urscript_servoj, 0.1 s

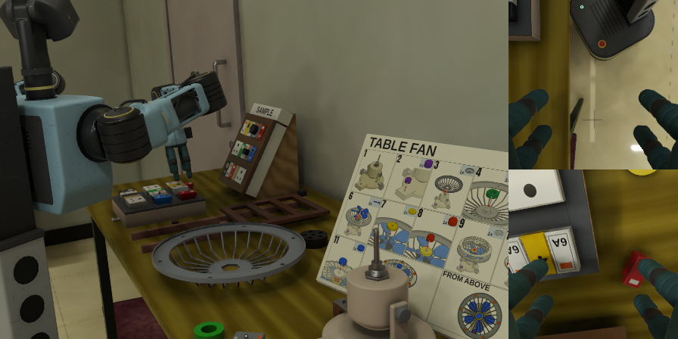R joints 102 2 -102 71 99 -84 17, 504 39 86, 8 -5 -100, 63 77 1, 77, tips 19 -47 131, 19 47 131, -19 47 131, -19 -46 131. L joints 132 94 -114 134 116 -101 16, 293 287 150, -13 -23 -97, -87 50 0, 78, tips 19 47 131, 19 -47 131, -19 -47 131, -19 47 131. Torso joints 597. Base. Camera -727 -1148 481, 78 58 -23, 59 -81 -6
servoj([1.7737, 0.0350, -1.7776, 1.2365, 1.7361, -1.4692, 0.2916]) # right
rq_move(78) # right
set_thumb([0.019, -0.047, 0.131]) # right
set_index([0.019, 0.047, 0.131]) # right
set_middle([-0.019, 0.047, 0.131]) # right
set_ring([-0.019, -0.046, 0.131]) # right
servoj([2.2951, 1.6351, -1.9818, 2.3400, 2.0207, -1.7592, 0.2722]) # left
rq_move(77) # left
set_thumb([0.019, 0.047, 0.131]) # left
set_index([0.019, -0.047, 0.131]) # left
set_middle([-0.019, -0.047, 0.131]) # left
set_ring([-0.019, 0.047, 0.131]) # left
set_torso([0.597])
set_base([0.000, 0.000, 0.0000])

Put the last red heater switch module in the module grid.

servoj([1.7473, 0.0247, -1.7417, 1.1665, 1.8246, -1.4621, 0.6684]) # right
set_middle([-0.019, 0.046, 0.131]) # right
servoj([2.2950, 1.6360, -1.9820, 2.3403, 2.0204, -1.7590, 0.2717]) # left
rq_move(76) # left
set_ring([-0.019, 0.046, 0.131]) # left
set_base([0.000, 0.000, 0.0002])
